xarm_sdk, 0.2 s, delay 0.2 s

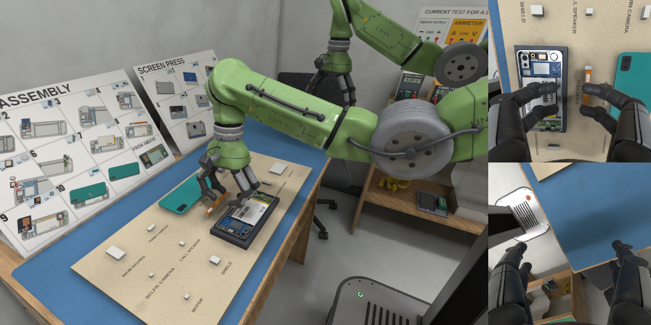R 418 -199 982, 0 2 -100, 93 -37 0, 126, tips 18 -74 147, 18 74 147, -18 74 147, -18 -74 147. L 515 249 864, -3 15 -99, 100 0 -3, 32, tips 18 24 131, 18 -24 131, -18 -23 131, -18 23 131. Base. Camera 265 616 1239, 42 -74 -53, -87 -49 0
right.set_servo_cartesian([417.8, -199.4, 982.0, -179.8, -1.0, 68.5])
right.set_gripper_position(850)
right.move_thumb(18.4, -73.8, 146.7)
right.move_index(18.4, 73.7, 146.7)
right.move_middle(-18.4, 73.7, 146.7)
right.move_ring(-18.4, -73.6, 146.7)
left.set_servo_cartesian([515.0, 248.8, 864.4, -178.1, -8.4, 89.9])
left.set_gripper_position(215)
left.move_thumb(18.4, 23.8, 130.9)
left.move_index(18.4, -24.1, 131.3)
left.move_middle(-18.4, -23.3, 131.2)
left.move_ring(-18.4, 23.1, 131.1)
base.move(0.0, 0.0, 0.0)

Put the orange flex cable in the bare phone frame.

right.set_servo_cartesian([418.1, -199.4, 981.9, -179.8, -0.9, 68.5])
left.set_servo_cartesian([546.2, 257.9, 856.9, -177.3, -13.8, 89.2])
left.set_gripper_position(93)
left.move_thumb(18.4, 17.1, 130.1)
left.move_index(18.4, -13.6, 129.8)
left.move_middle(-18.4, -13.0, 129.7)
left.move_ring(-18.4, 12.6, 129.5)
